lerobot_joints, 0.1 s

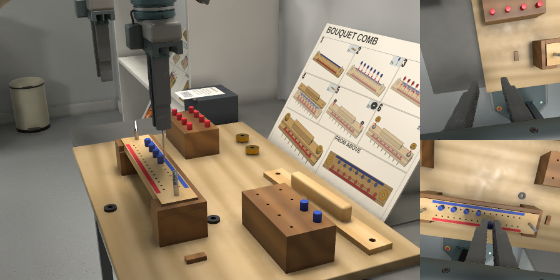R joints 128 31 -116 119 -63 72 -103, 491 -126 171, 0 0 -100, -2 -100 0, 11. L joints 132 43 -118 126 -64 76 -109, 461 205 184, 0 0 -100, -2 -100 0, 42. Torso joints 621. Camera 273 -921 441, 33 88 -35, 93 -37 -3
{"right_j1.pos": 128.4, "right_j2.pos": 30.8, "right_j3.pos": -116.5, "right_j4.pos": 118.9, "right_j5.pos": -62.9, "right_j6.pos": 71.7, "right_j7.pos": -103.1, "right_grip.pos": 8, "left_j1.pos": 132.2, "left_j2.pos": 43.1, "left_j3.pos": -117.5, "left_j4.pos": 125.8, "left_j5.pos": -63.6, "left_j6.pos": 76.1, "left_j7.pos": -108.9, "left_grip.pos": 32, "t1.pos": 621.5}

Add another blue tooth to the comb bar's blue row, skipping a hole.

{"right_j1.pos": 125.9, "right_j2.pos": 30.6, "right_j3.pos": -117.8, "right_j4.pos": 120.3, "right_j5.pos": -66.4, "right_j6.pos": 69.4, "right_j7.pos": -101.2, "right_grip.pos": 0, "left_j1.pos": 132.2, "left_j2.pos": 43.1, "left_j3.pos": -117.5, "left_j4.pos": 125.7, "left_j5.pos": -63.6, "left_j6.pos": 76.1, "left_j7.pos": -108.9, "left_grip.pos": 32, "t1.pos": 621.4}
